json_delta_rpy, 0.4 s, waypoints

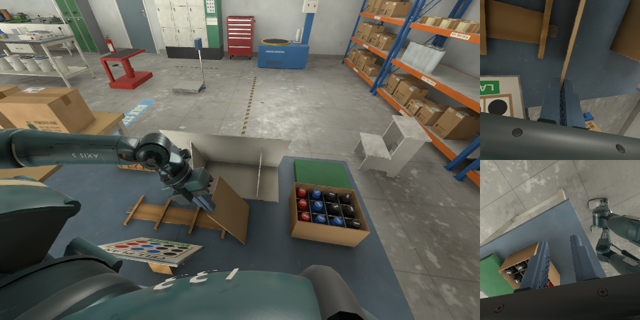R 331 -350 325, 0 0 -100, -100 0 0, 27. L 321 214 163, 11 -43 -89, 23 -87 45, 4. Base. Head 23 43. Camera 106 32 586, 68 28 -68, 39 -92 0

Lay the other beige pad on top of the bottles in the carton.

{"right": {"position": {"x": 0.0, "y": 0.0, "z": 0.1}}, "left": {"position": {"x": 12.9, "y": -30.5, "z": 62.1}, "rotation": {"roll": -0.2, "pitch": -0.2, "yaw": 0.0}}, "base": {"forward": -0.1, "left": 0.0, "turn_left": 0.0}}
